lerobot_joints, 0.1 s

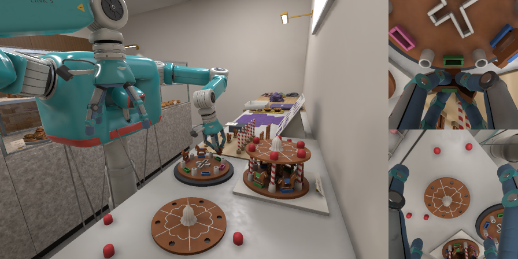R joints 77 71 -51 129 106 -100 -13, 335 -246 1136, 0 0 -100, 0 100 0, 126, tips 0 -73 123, 72 0 123, 0 72 123, -72 0 123. L joints 75 42 -84 113 -111 91 -77, 400 173 935, 13 24 -96, -95 -25 -19, 12, tips 0 13 122, 12 0 124, 0 -12 123, -12 0 123. Torso joints 517. Base. Camera 671 -536 1224, -45 85 -27, 89 45 -5
{"right_j1.pos": 76.7, "right_j2.pos": 70.9, "right_j3.pos": -50.6, "right_j4.pos": 129.3, "right_j5.pos": 106.2, "right_j6.pos": -100.4, "right_j7.pos": -12.8, "right_grip.pos": 100, "right_thumb_x.pos": 0.0, "right_thumb_y.pos": -72.6, "right_thumb_z.pos": 123.2, "right_index_x.pos": 72.4, "right_index_y.pos": 0.0, "right_index_z.pos": 123.3, "right_middle_x.pos": 0.0, "right_middle_y.pos": 72.4, "right_middle_z.pos": 123.3, "right_ring_x.pos": -72.4, "right_ring_y.pos": 0.0, "right_ring_z.pos": 123.3, "left_j1.pos": 74.8, "left_j2.pos": 42.2, "left_j3.pos": -83.7, "left_j4.pos": 113.0, "left_j5.pos": -110.6, "left_j6.pos": 91.2, "left_j7.pos": -76.9, "left_grip.pos": 9, "left_thumb_x.pos": 0.0, "left_thumb_y.pos": 12.8, "left_thumb_z.pos": 122.2, "left_index_x.pos": 11.8, "left_index_y.pos": 0.0, "left_index_z.pos": 123.5, "left_middle_x.pos": 0.0, "left_middle_y.pos": -12.2, "left_middle_z.pos": 123.4, "left_ring_x.pos": -12.3, "left_ring_y.pos": 0.0, "left_ring_z.pos": 123.0, "t1.pos": 517.5, "forward.pos": 0.0, "left.pos": 0.0, "turn_left.pos": 0.0}

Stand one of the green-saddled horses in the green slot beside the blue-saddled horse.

{"right_j1.pos": 76.7, "right_j2.pos": 70.9, "right_j3.pos": -50.6, "right_j4.pos": 129.3, "right_j5.pos": 106.2, "right_j6.pos": -100.4, "right_j7.pos": -12.8, "right_grip.pos": 100, "right_thumb_x.pos": 0.0, "right_thumb_y.pos": -72.5, "right_thumb_z.pos": 123.2, "right_index_x.pos": 72.3, "right_index_y.pos": 0.0, "right_index_z.pos": 123.3, "right_middle_x.pos": 0.0, "right_middle_y.pos": 72.3, "right_middle_z.pos": 123.3, "right_ring_x.pos": -72.3, "right_ring_y.pos": 0.0, "right_ring_z.pos": 123.3, "left_j1.pos": 73.9, "left_j2.pos": 42.2, "left_j3.pos": -84.2, "left_j4.pos": 112.9, "left_j5.pos": -111.6, "left_j6.pos": 90.1, "left_j7.pos": -77.4, "left_grip.pos": 0, "left_thumb_x.pos": 0.0, "left_thumb_y.pos": 9.5, "left_thumb_z.pos": 120.5, "left_index_x.pos": 2.5, "left_index_y.pos": 0.0, "left_index_z.pos": 118.8, "left_middle_x.pos": 0.0, "left_middle_y.pos": -3.2, "left_middle_z.pos": 119.1, "left_ring_x.pos": -4.7, "left_ring_y.pos": 0.0, "left_ring_z.pos": 119.6, "t1.pos": 517.5, "forward.pos": 0.2, "left.pos": 0.0, "turn_left.pos": 0.0}
